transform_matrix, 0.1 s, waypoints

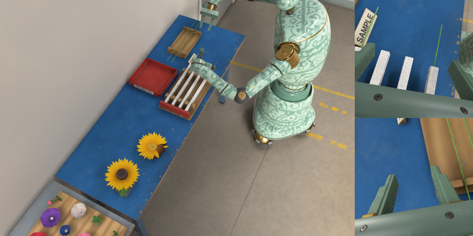R 630 -129 95, 18 64 -75, 96 -27 0, 50. L 575 186 90, -10 -72 -69, -98 20 -6, 110. Base. Camera 386 1567 1621, 15 -53 -84, -98 -21 -4
right matrix: 0.205 0.963 0.176 0.630 0.723 -0.270 0.636 -0.129 0.660 -0.003 -0.752 0.095; gripper: 0.050
left matrix: -0.184 -0.978 -0.101 0.575 -0.668 0.200 -0.717 0.186 0.721 -0.065 -0.690 0.090; gripper: 0.110
base: 0.000 0.000 0.000

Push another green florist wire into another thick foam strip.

right matrix: 0.202 0.962 0.182 0.679 0.724 -0.272 0.634 -0.232 0.659 0.004 -0.752 0.098
left matrix: -0.189 -0.977 -0.095 0.574 -0.666 0.199 -0.719 0.185 0.722 -0.073 -0.688 0.091
